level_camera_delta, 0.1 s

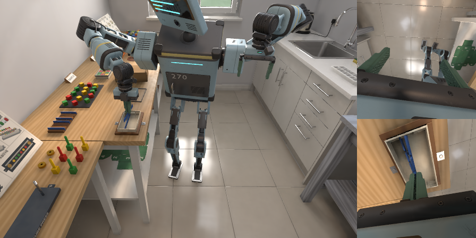R -253 590 851, -2 100 -7, 100 1 -8, 2. L 330 376 826, 0 100 0, -98 0 19, 110. Base. Camera 675, 0 60 80, 100 -1 0

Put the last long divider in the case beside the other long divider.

R515514497499493501502 L500500500 B500500500
